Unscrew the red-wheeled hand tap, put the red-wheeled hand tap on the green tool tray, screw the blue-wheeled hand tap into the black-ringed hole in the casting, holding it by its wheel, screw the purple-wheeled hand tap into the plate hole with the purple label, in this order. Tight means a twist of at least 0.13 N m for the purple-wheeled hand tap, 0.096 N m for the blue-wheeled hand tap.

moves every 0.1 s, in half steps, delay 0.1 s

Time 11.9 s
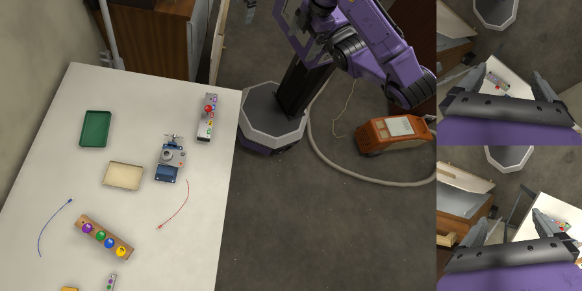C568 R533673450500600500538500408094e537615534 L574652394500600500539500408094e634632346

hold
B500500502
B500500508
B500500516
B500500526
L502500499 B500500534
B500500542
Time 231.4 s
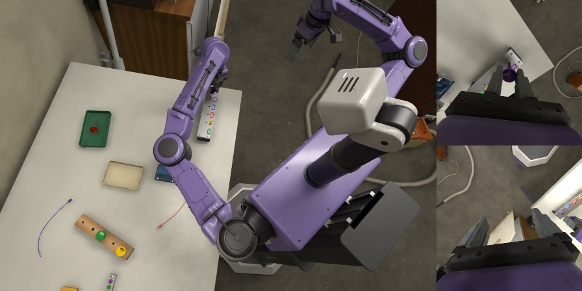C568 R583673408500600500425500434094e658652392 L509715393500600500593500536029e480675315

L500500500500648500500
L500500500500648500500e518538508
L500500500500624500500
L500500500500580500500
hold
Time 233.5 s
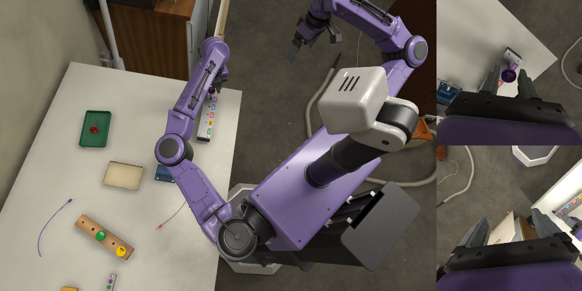C568 R583673408500600500425500434094e658652392 L509715393500600500592500540040e481677316

Re499498498 L499498498500352500500e493462495
L499500498500352500500
L500500500500352500500e497458495
L498498501500350500500e499462498
L498498501500350500500
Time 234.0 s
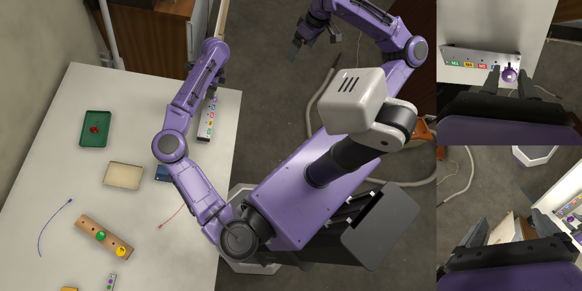C568 R583673408500600500425500434094e658652392 L509715393500600500512500599040e479668315

L500498500500352500500
L499500498500352500500e503460498
L499500498500352500500
L500500500500352500500e510460497
L500498500500352500500e510460497
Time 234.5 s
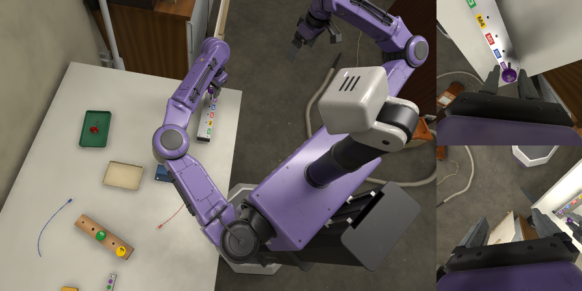C568 R583673408500600500425500434094e658651392 L509715393500600500420500560040e480660314

L500498500500352500500
L500498500500352500500e514458496
L500500500500352500500
L500500500500352500500e519460496
L500500500500352500500
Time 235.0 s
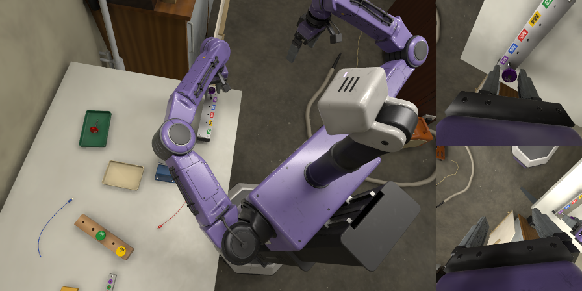C568 R583673408500600500425500434094e658651392 L509715393500600500408500461040e483651314

L499500498500352500500e521462497
L500498500500352500500
L499498498502352499500e524462498
L500498500500352500500
L500500500500358500500e530468499
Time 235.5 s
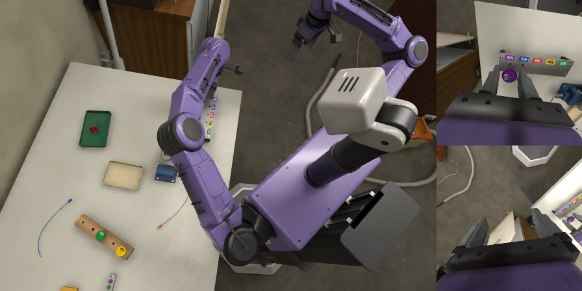C568 R583673408500600500425500434094e658651392 L509715393500600500487500401040e488643314

L500500500500398500500
L500500500501442502483
hold
hold
hold
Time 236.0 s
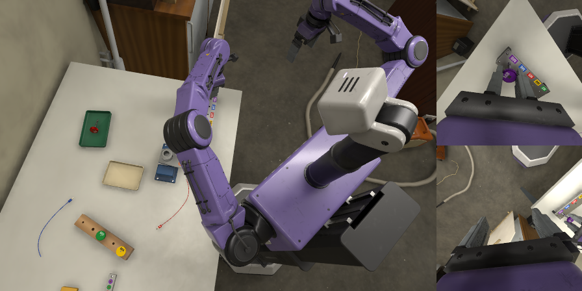C568 R583673408500600500425500434094e658652392 L509715393500600500542500409029e492638314

L500500500500508500492
L500500500500548500500
L500500500500592500500e474524499
L500500500500628500500
L500500500499642498500e464540498
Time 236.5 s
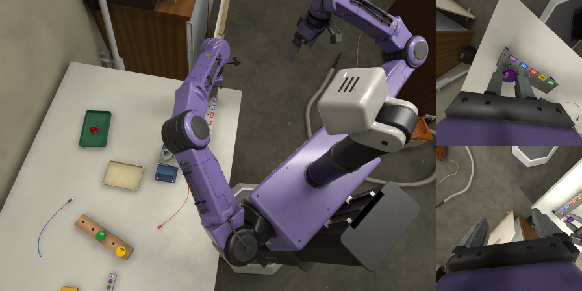C568 R583673408500600500425500434094e658652392 L509715393499600500514500401029e491640314

L500500500499648498500
L500500500499648498500e469544499
L500500500499648498500
L500500500499648498500e475546501
L500500500500648500500
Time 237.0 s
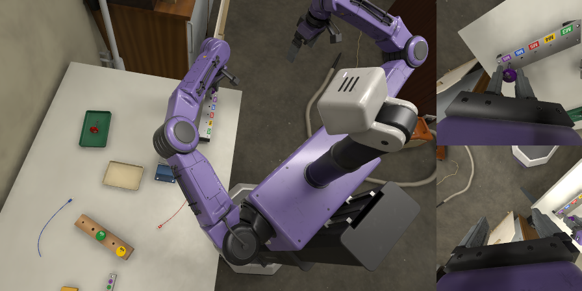C568 R583673408500600500425500434094e658652392 L509715393500600500422500437029e484648313

L500500500500648500500e480546502
L500500500500648500500
L500500500500648500500e485546502
L500500500500648500500
L500500500500648500500e491548505
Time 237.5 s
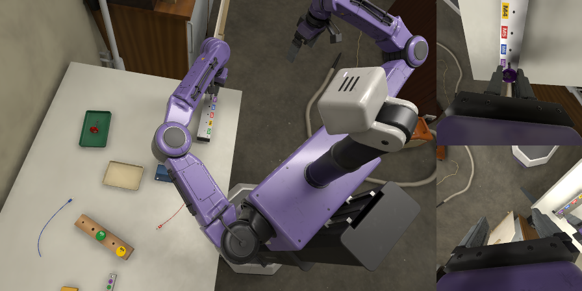C568 R583673408500600500425500434094e658651392 L509715393500600500407500536029e481656314

L500500500500648500500
L500500500500648500500e495546503
L500500500500650500500
L500500500500650500500e499542503
L500500500500648500500e500546504
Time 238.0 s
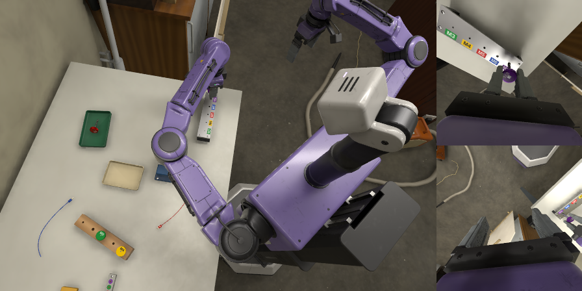C568 R583673408500600500425500434094e658652392 L509715393499600500484500599029e479665314

L500500500499648498500
L500500500499648498500e505540504
L500500500500648500500e507542505
L500500500500648500500
L500500500500648500500e512544505
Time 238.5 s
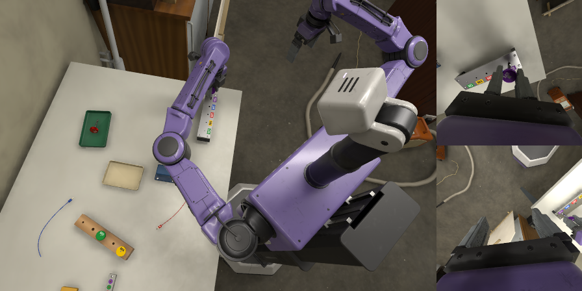C568 R583673408500600500425500434094e658652392 L509715393500600500577500563029e480673315

L500500500500648500500
L500500500500648500500e515540505
L500500500500650500500
L500500500500642500500e516536504
L500500500500602500500
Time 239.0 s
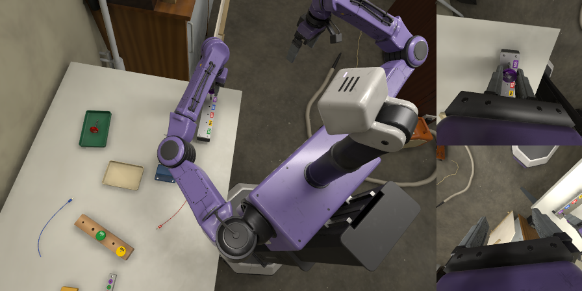C568 R583673408500600500425500434094e658652392 L509715393500600500594500465029e482681316

L500498500500556500500
hold
hold
hold
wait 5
L500496500500500500511
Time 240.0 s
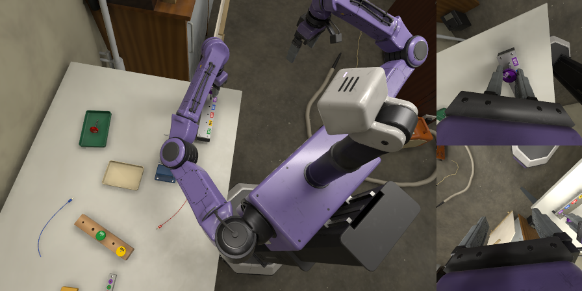C568 R583673408500600500425500434094e658652392 L509715393500600500576500435029e484684316

hold
L500498500
hold
L500500500500478500500
L500500500500436500500e495488499
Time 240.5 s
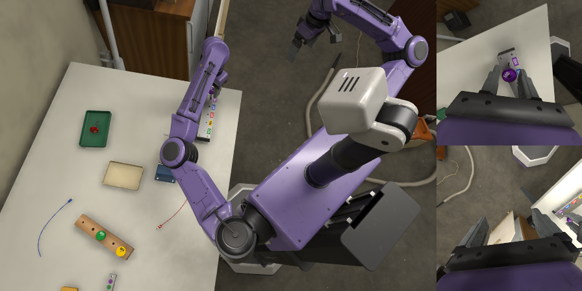C568 R583673408500600500425500434094e658652392 L509715393500600500576500436040e484684316

L500500500500394500500
L499500498502370499500e484470496
L499500498502362499500
L499500498502360499500e485468495
L500500500500360500500
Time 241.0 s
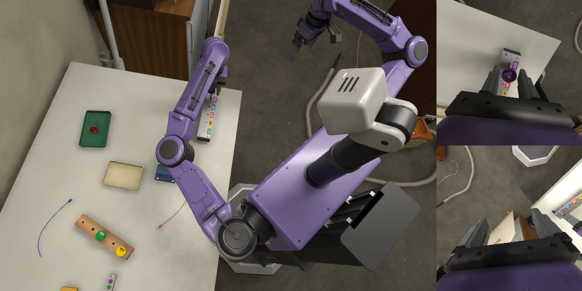C568 R583673408500600500425500434094e658652392 L509715393500600500600500505040e481679316

L500498500500360500500e492462498
L500498500500360500500e492460498
L500498500500358500500e495468496
L500498500500382500500
L499500498500424500500
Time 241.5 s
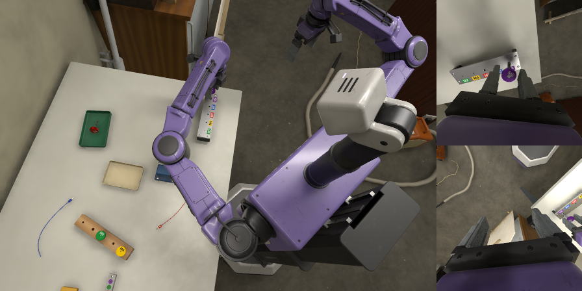C568 R583673408500600500425500434094e658652392 L509715393500600500551500586040e480672315

L499500498500466500483
hold
hold
hold
L500500500500524500500
L500500500500568500492
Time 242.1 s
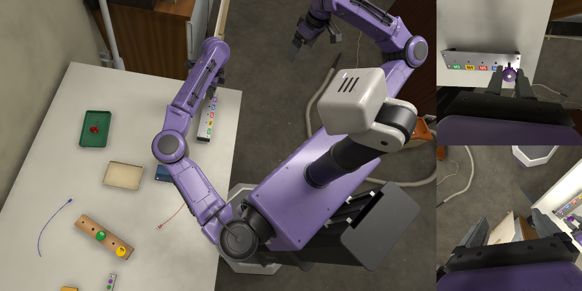C568 R583673408500600500425500434094e658652392 L509715393500600500529500596029e479669315

L500500500500606500500e505528504
L500500500500622500500
L500500500500616500500e507538505
L500500500500600500500
L500500500499586498500
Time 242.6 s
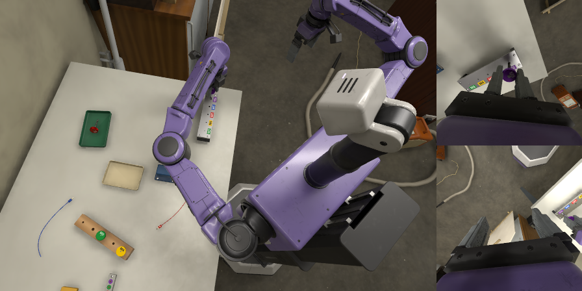C568 R583673408500600500425500434094e658652392 L509715393499600500580500560029e480674315

L500500500500576500500
L500500500500574500500e506520503
L500500500500574500500
L500500500500574500500
L500500500500574500500e508522502
